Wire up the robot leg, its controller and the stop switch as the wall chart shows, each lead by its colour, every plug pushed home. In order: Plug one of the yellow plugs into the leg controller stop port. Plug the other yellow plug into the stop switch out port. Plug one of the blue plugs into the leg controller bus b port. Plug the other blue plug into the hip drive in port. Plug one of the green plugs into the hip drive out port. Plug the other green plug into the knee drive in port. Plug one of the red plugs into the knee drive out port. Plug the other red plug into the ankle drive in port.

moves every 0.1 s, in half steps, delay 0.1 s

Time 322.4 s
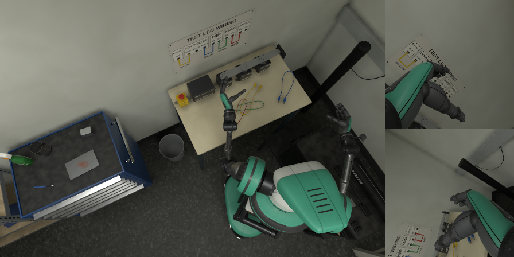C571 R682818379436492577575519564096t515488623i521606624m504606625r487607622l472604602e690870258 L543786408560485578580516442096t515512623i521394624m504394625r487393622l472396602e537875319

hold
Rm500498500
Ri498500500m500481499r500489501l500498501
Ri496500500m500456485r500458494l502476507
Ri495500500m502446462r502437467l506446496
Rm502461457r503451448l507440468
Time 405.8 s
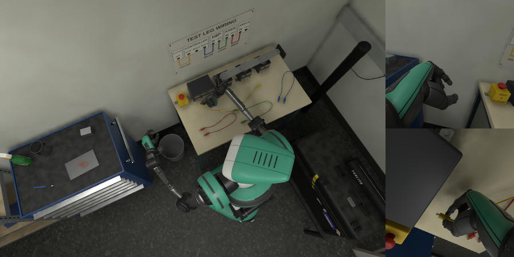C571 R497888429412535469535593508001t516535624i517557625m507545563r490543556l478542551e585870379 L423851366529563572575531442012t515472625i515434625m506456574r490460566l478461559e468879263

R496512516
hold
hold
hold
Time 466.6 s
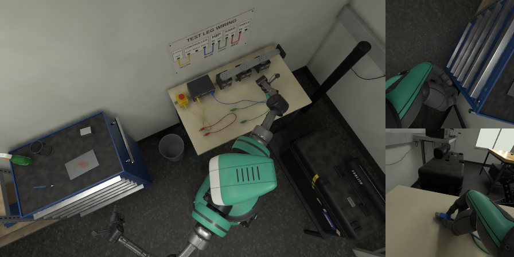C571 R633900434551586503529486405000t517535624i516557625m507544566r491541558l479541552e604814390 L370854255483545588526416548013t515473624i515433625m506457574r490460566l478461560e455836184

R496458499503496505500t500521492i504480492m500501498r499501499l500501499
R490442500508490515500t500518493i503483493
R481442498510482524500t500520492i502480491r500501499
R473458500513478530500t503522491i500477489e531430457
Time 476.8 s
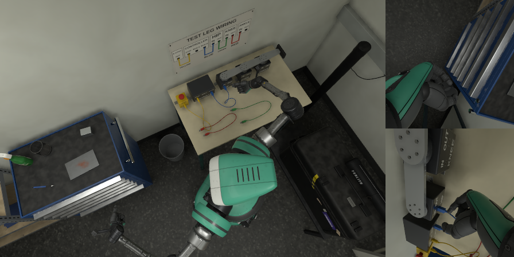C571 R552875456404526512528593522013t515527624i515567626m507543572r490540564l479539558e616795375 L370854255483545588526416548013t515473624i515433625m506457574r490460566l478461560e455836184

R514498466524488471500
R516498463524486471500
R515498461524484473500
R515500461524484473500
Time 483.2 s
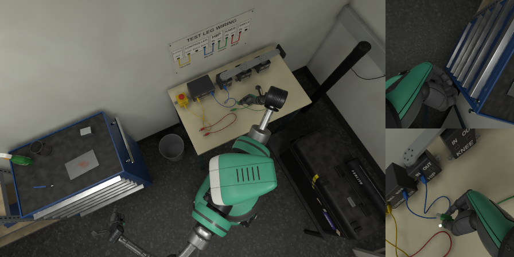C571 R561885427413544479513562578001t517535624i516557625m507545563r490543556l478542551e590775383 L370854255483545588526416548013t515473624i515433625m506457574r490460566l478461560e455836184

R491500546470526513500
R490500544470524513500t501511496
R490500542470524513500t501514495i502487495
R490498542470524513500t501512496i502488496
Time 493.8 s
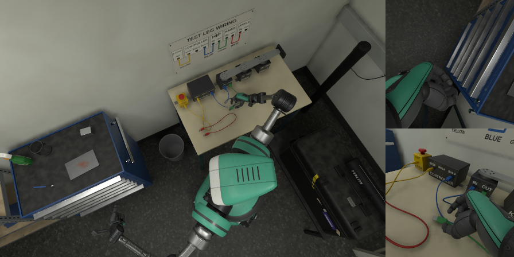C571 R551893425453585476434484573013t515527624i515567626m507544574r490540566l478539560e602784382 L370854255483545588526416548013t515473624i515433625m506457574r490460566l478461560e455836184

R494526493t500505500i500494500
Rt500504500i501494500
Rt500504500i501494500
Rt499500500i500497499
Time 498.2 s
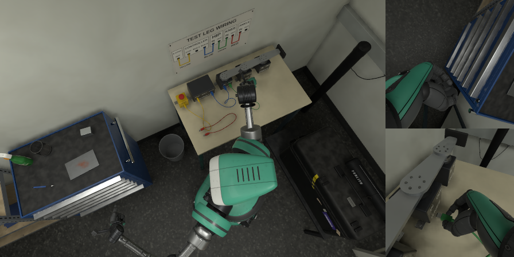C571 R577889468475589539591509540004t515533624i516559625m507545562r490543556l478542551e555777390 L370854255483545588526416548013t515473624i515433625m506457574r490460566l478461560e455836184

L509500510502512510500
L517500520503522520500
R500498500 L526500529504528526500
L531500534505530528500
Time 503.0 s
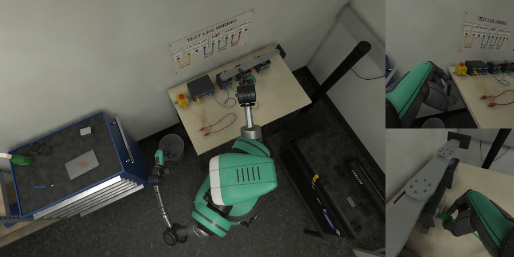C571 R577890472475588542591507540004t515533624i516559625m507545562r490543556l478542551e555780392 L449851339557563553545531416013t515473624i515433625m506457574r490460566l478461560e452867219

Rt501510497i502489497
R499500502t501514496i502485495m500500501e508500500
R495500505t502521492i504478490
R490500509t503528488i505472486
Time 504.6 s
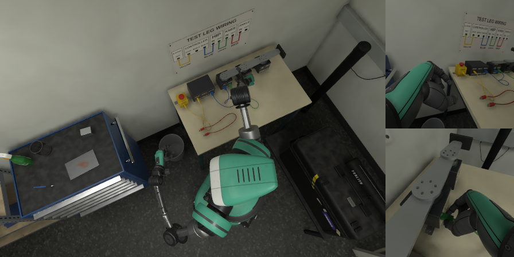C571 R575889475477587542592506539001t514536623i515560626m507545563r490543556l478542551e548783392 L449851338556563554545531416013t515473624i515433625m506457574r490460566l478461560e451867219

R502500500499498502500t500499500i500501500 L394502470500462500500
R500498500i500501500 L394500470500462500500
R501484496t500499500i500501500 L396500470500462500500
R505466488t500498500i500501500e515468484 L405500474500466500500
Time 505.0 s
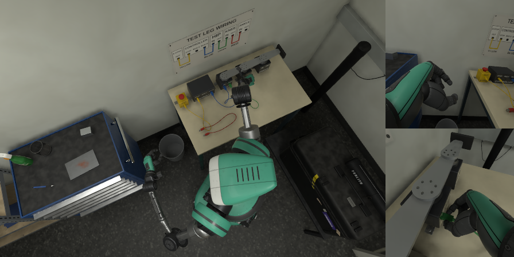C571 R575889474475587542591507540005t514534624i515563626m507545563r490543556l478542551e550782392 L427851333540563566565531431013t515473624i515433625m506457574r490460566l478461560e452865213

R505446480502496500500t500494500i499504499m500500502r500499501l500499501e537448474 L440500484500478500500
R499440471504492501500t501494500i500504499m500501504r500500503e555436466 L477500491
R472446462505482503500m499499506r500498505l501498505e570436458
R443460454507472502500t501498501m499500504r500499503l501499504
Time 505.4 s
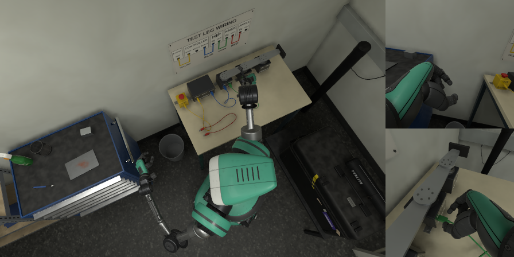C571 R575878470473587542590506544012t514529624i515567625m507545566r490543558l478541552e556773387 L416851330532563571574531440013t515473624i515433625m506457574r490460566l478461560e452864211

R427476448509466504500i500499500m500498505r500497504
R421484445512462505500r500498504l500500502
R416490444512462505500m500499504
R415490447512462505500r500500502l500500502
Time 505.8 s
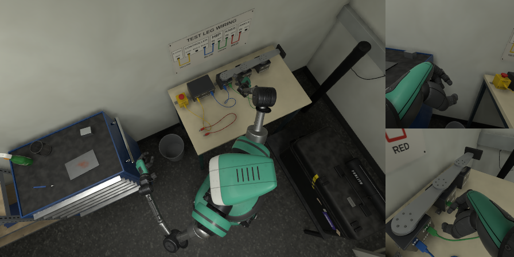C571 R559873459461583540576505565012t515527625i515567625m507543572r490539563l478540556e573764379 L417851330532563571574531440013t515473624i515433625m506457574r490460566l478461560e452864211

R411488448512462505500r500500502l500500502
R409488448512462505500e548510494
R405488449512462505500r500501501
R404490452512462507500l501500501
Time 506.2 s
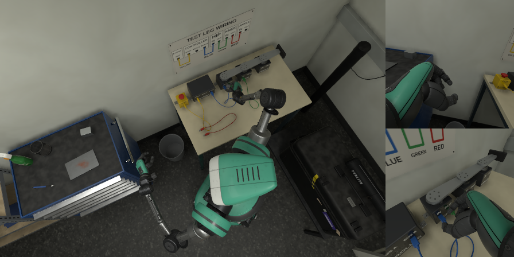C571 R540870448448578535556500583012t515527625i515566625m506543574r490539566l478540559e583764376 L417851330532563571574531440013t515473624i515433625m506457574r490460566l478461560e452864211

R404490452512462507500
R404488452512462505500
R403486450512462505500
R405488449512462505500e487512515 L500498500
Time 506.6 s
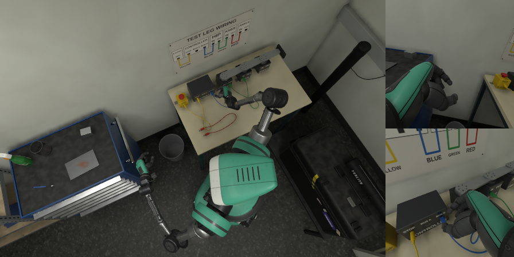C571 R519867438437573526532494594012t515527625i515566625m506543574r490540566l479540559e587768378 L417851330531563571574531440013t515473624i515433625m506457574r490460566l478461560e452864211

R407488449512462505500
R409490446510462506500
R410488446510464506500e471508517
R417488446512462505500e467506516
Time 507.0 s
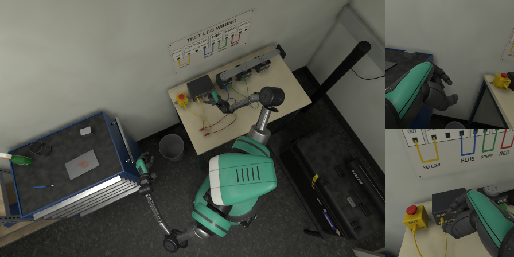C571 R500864426429569514507487599012t515527625i515566625m506543574r490540566l479540559e584771382 L417851330531563571574531440013t515473624i515433625m506457574r490460566l478461560e452864211

R418488444512462505500e478514518
R422488443512462505500e486520520
R430488441512462505500e470506513
R436488440512462505500e469504510
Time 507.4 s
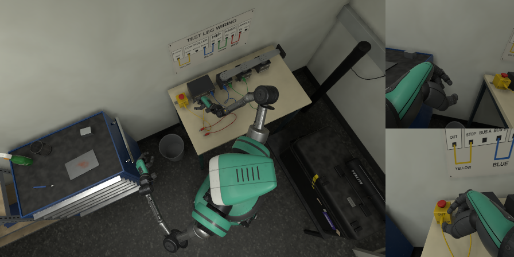C571 R483861414424566501482478596012t515527625i515566625m506543574r490540566l479540559e578773385 L417851330531563571574531440013t515473624i515433625m506457574r490460566l478461560e452864211

R446488431511462503500e484508510
R461490431509464504500e498512509
R478492454507476502500e501508506
hold
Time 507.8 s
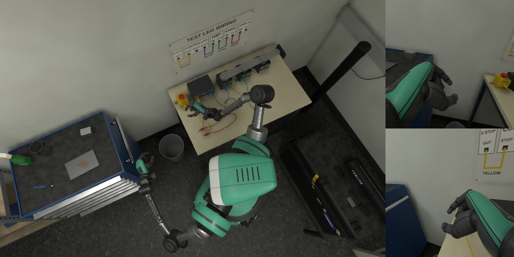C571 R473858400424564487460469586012t515527625i515566625m506543574r490540566l479540559e574773387 L417851330531563571574531440013t515473624i515433625m506457574r490460566l478461560e452864211

hold
hold
hold
hold
L500500498
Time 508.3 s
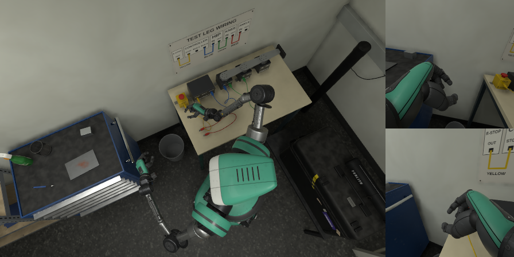C571 R473859399424564486458469585012t515527625i515566625m506543574r490540566l479540559e574774388 L417851330531563571574531440013t515473624i515433625m506457574r490460566l478461560e452864211

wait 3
B499498498
B497492494
B495483487
B492474480
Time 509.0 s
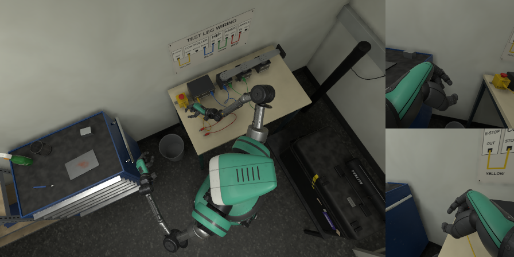C571 R474859400424564487459469586012t515527625i515566625m506543574r490540566l479540559e576774388 L417851331532563571573531440013t515473624i515433625m506457574r490460566l478461560e453864213

R508500506499500502500 B489467474
B486460469
B485456465
B484453463
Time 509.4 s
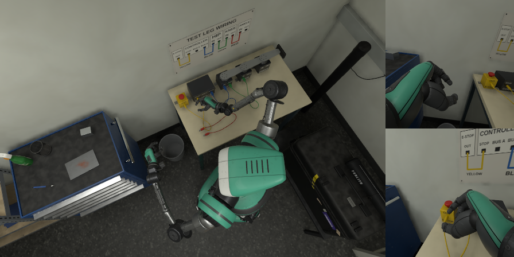C571 R494859413423564492465469588012t515527625i515566625m506543574r490540566l479540559e595775394 L433851349537563568569531434013t515473624i515433625m506457574r490460566l478461560e459864227

B483452462
B483452462
B484455464
L501498498 B486459468
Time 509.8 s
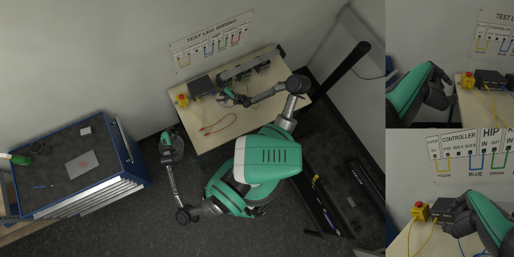C571 R526859429423563500475469592012t515527625i515566625m506543574r490540566l479540559e623775399 L458851372544563564562531427013t515473624i515433625m506457574r490460566l478461560e471864248

R497500497 B488466473
L495500497500498500500 B491473479
B494482486
L495502497500500500500 B498491493
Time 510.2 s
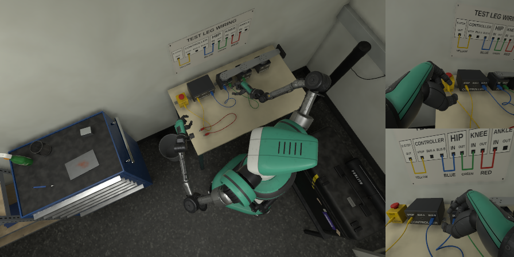C571 R551859439423563506482469593012t515527625i515566625m506543574r490540566l479540559e645775401 L479851387548563560556531423013t515473624i515433625m506457574r490460566l478461560e481864263

hold
R493498498
hold
hold
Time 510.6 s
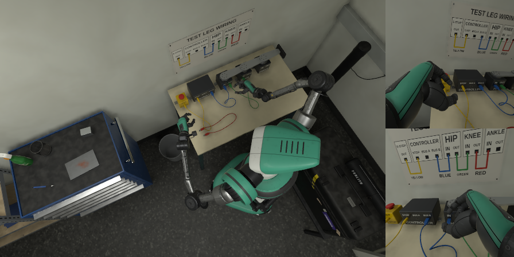C571 R554859440423563507483469594012t515527625i515566625m506543574r490540566l479540559e648775402 L481851389549563560555531422013t515473624i515433625m506457574r490460566l478461560e483864265

hold
hold
hold
hold
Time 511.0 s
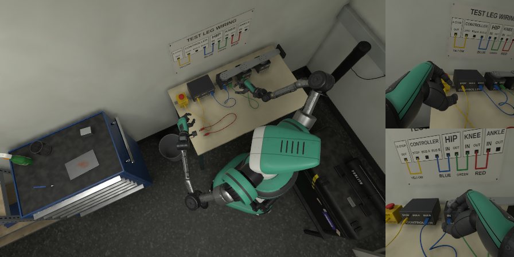C571 R554859441423563507483469594012t515527625i515566625m506543574r490540566l479540559e648775402 L481851389549563560555531422013t515473624i515433625m506457574r490460566l478461560e483864265

hold
hold
R515494502490500511500e523504492
R528488504478498520500e547510482
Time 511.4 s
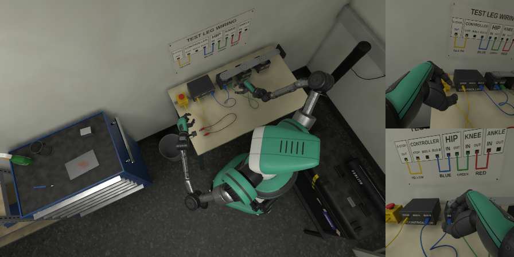C571 R554859440423563507483469594012t515527625i515566625m506543574r490540566l479540559e648775402 L481851389549563560555531422013t515473624i515433625m506457574r490460566l478461560e483864265

R531492499471496524500
R525500492470494522500
R517508484468492520500
R506514476467490518500
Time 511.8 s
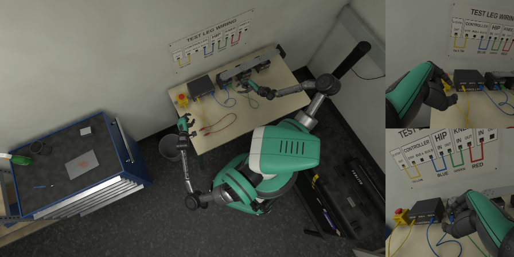C571 R558857440414551495484483597012t515527625i515566625m506543574r490540566l479540559e660780398 L481851389549563560555531422013t515473624i515433625m506457574r490460566l478461560e483864265

R498522466468488514500
R490526459468488512500
R480530453469486510500
R473532447469482508500
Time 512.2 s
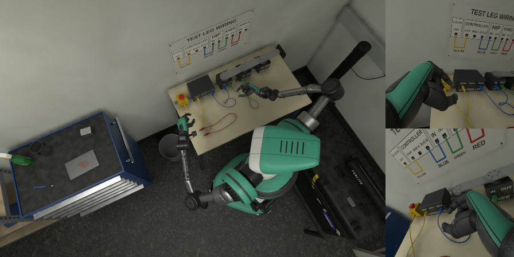C571 R558860433411538477477503597012t515527625i515566625m506543574r490540566l479540559e670792397 L481851389549563560555531422013t515473624i515433625m506457574r490460566l478461560e483864265

R462536439470478503500
R458536436471478501500
R464528445479482499500
R471518458487486497500
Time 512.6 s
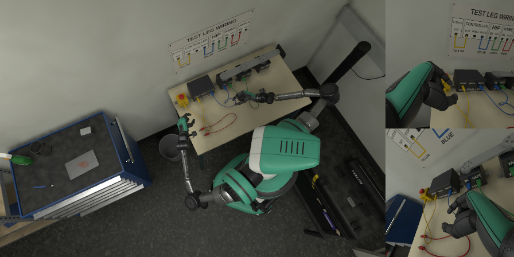C571 R551867420414528457463523590012t515527625i515566625m506543574r490540566l479540559e673810399 L481851389549563560555531422013t515473624i515433625m506457574r490460566l478461560e483864265

R475514467491488496500
R478516468491490496500e501566494 Le498500500
R475516467491490496500e501580487
R465524451490486492500e490604484
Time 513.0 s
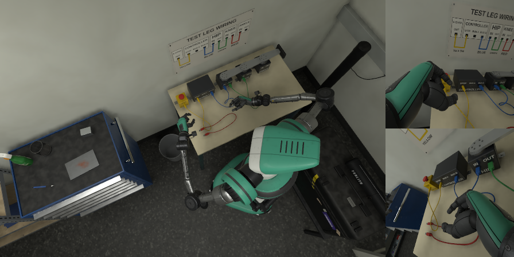C571 R546870412419526447455531584012t515527625i515566625m506543574r490540566l479540559e673823399 L481851389549563560555531422013t515473624i515433625m506457574r490460566l478461560e483864265

R452528431489478488500
R441532420492474483500
R441534418495474479500
R442536422502476475500
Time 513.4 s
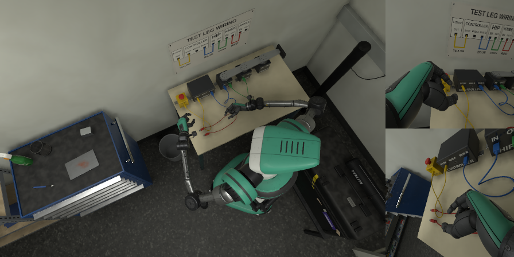C571 R537876399429527435447540575012t515527625i515566625m506543574r490540566l479540559e668846397 L481851389549563560555531422013t515473624i515433625m506457574r490460566l478461560e483864265

R445536427510478473500
R449534436519482475500
R455532449523486476500
R460528462527490477500e425528512
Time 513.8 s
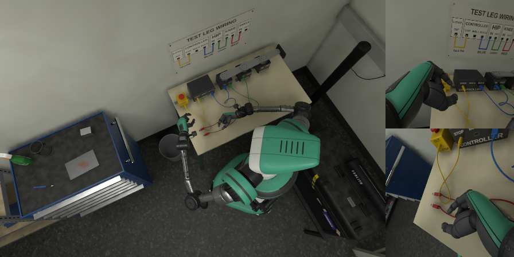C571 R526884383446542427444546568012t515527625i515566625m506543574r490540566l479540559e652861397 L481851389549563560555531422013t515473624i515433625m506457574r490460566l478461560e483864265

R463524476532494480500e429518513
R466518488535498485500
R468512497536500489500
R470506505537502491500
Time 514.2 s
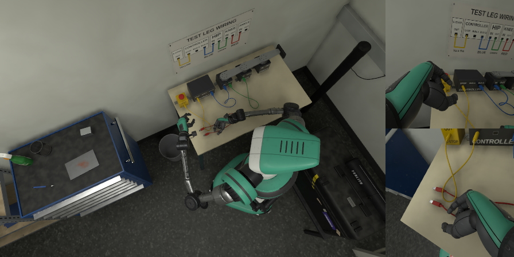C571 R519891378457564436446539575012t515527625i515566625m506543574r490540566l479540559e638866399 L481851389549563560555531422013t515473624i515433625m506457574r490460566l478461560e483864265

R472500513536504495500
R471494517537504499500
R472490521537504501500
R473484523536504505500
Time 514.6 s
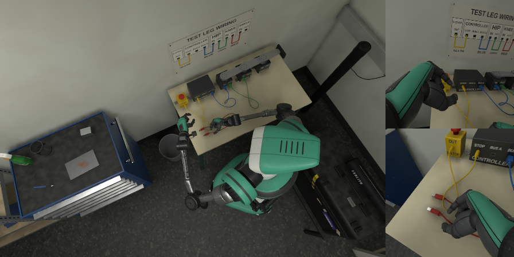C571 R513892381458579456449520584012t515527625i515566625m506543574r490540566l479540559e628867400 L481851389549563560555531422013t515473624i515433625m506457574r490460566l478461560e483864265

R473478523535506508500e467450543
R474476521529504509500e460394582
R481478523525504508500e454356590
R485482522520504507500e447346571
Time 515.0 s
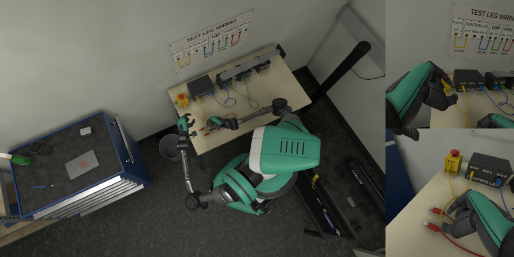C571 R507888385453585477452497587012t515527625i515566625m506543574r490540566l479540559e620858408 L481851389549563560555531422013t515473624i515433625m506457574r490460566l478461560e483864265

R491482523516504506500e455370544
R499490515e478430520
Re495478505
R502500500
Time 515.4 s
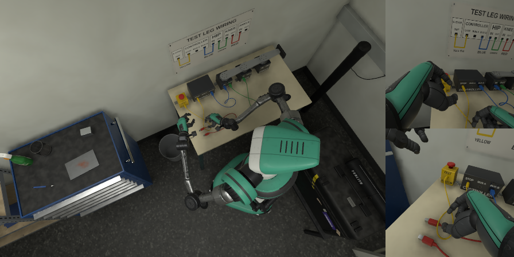C571 R504885389449585487454486588012t515527625i515566625m506543574r490540566l479540559e612834418 L481851389549563560555531422013t515473624i515433625m506457574r490460566l478461560e483864265

hold
R488512493e477488499
R471530482e441466496
R460544479e417452489
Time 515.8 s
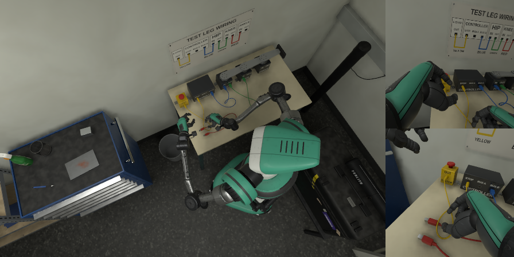C571 R504886389450585487454486588012t515527625i515566625m506543574r490540566l479540559e611832418 L481851389549563560555531422013t515473624i515433625m506457574r490460566l478461560e483864265

R460548481502500501500e416452484
R472542486t500506500i500495500e432462482
R488530493e453466485
R498516500t500506500i500495500e473476490
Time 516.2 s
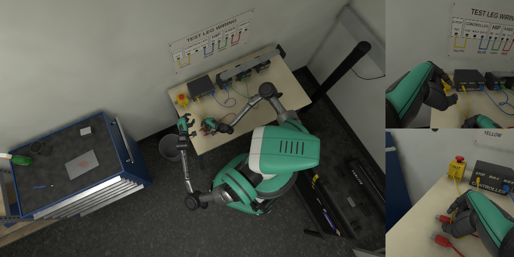C571 R496896385450585487453486587010t515529625i515565626m506543574r490540566l479540559e595824415 L481851389549563560555531422013t515473624i515433625m506457574r490460566l478461560e483864265

Rt500505500i501494500e489488497
Ri501495500
Ri500499500
Rt498509497i501490497m500500499r500500499l500500499
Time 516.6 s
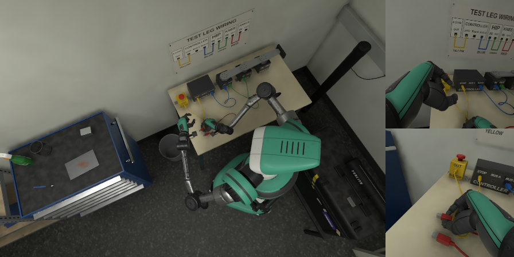C571 R496897384449585487453486587002t517534625i516560626m506543574r490540566l479540559e592820414 L481851389549563560555531422013t515473624i515433625m506457574r490460566l478461560e483864265

Rt500519492i503481492m500500497r500500497l500500497
Rt501525489i505475488
R501500496m500500497r500500497l500500498
R502488485t500525490m500500497r500500497l501500498
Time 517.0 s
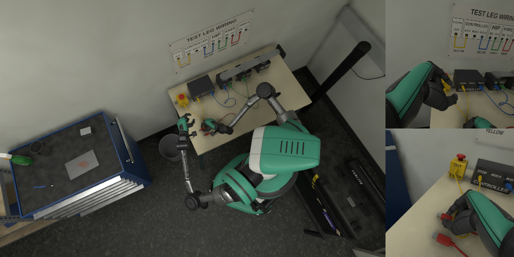C571 R496897384450585487453486587000t518536624i516558625m506543571r490540564l479540557e592820414 L481851389549563560555531422013t515473624i515433625m506457574r490460566l478461560e483864265

R506476474t500521491i504479491m500500497l501501498
R510468467t499515495i502486495m500500497r500500497l500501498
R519468460t500512496i502489496m500500497l500500498
R531470457500502498500m500500497r500500497l500500498
